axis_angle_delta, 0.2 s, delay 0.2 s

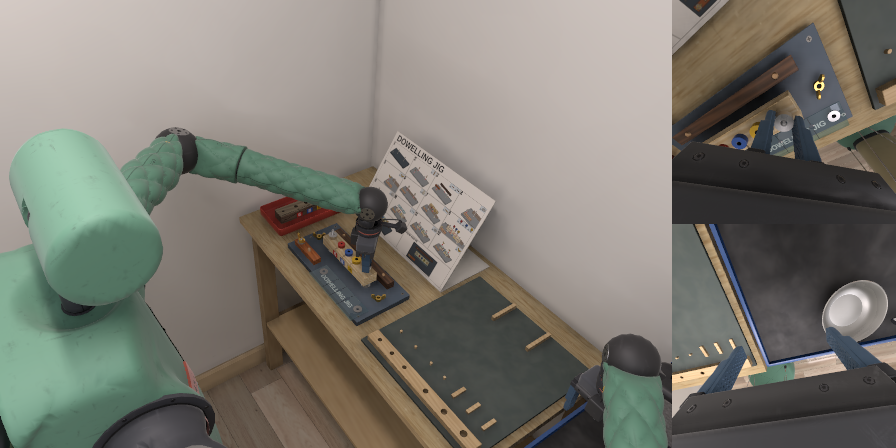R 811 -332 200, 0 0 -100, 0 -100 0, 110. L 755 349 98, 0 0 -100, -70 -72 0, 25. Camera 72 -575 1210, 41 65 -65, 85 -53 1

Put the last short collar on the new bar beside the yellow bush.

right position: 0.0 0.0 0.0; rotation: -0.40 -0.82 -0.41 0.1
left position: 0.0 -0.1 -1.0; rotation: -0.69 -0.70 -0.17 0.1; gripper: 1.5
